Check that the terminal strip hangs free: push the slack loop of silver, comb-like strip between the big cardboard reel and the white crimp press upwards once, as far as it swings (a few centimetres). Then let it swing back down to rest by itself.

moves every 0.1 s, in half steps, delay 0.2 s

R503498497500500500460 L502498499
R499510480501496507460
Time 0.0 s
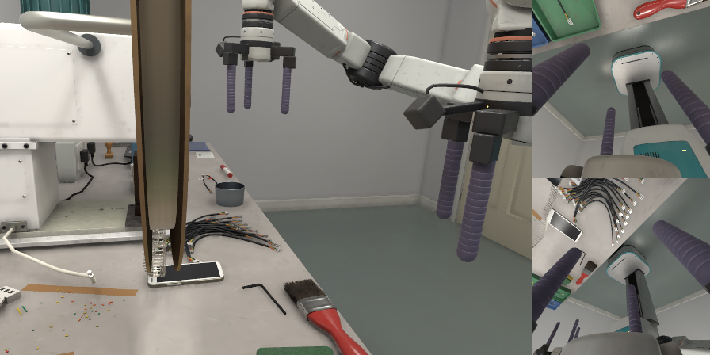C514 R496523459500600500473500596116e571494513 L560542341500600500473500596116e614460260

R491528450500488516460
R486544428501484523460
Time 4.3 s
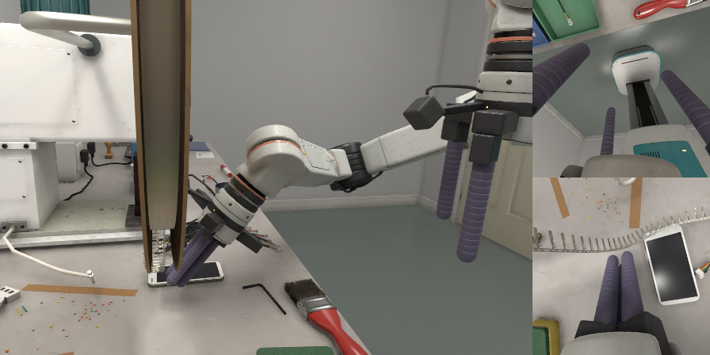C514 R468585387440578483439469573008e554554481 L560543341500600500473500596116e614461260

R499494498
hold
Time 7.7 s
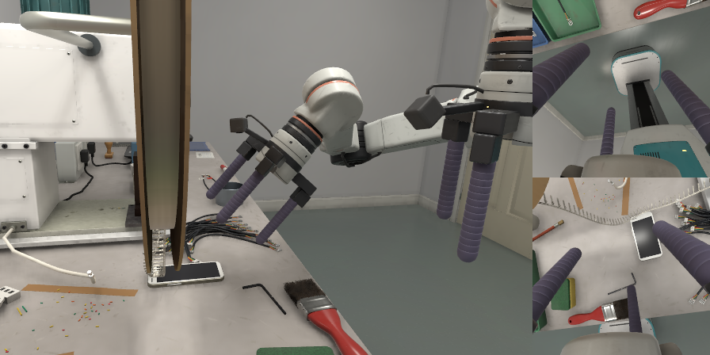C514 R489561396438577483440468573116e558543495 L560542341500600500473500596116e614460260

hold
hold
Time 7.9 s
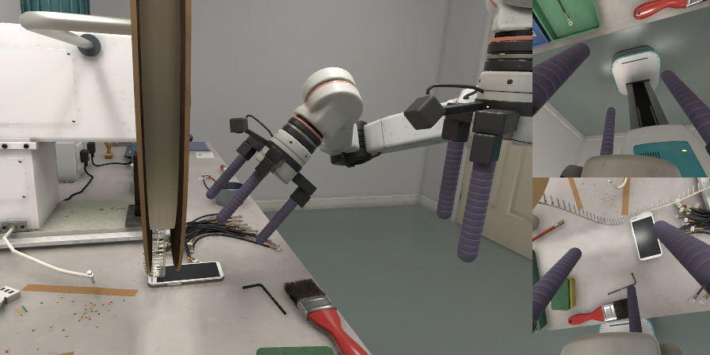C514 R489561396438577483440468573116e558543495 L560542341500600500473500596116e614460260

done
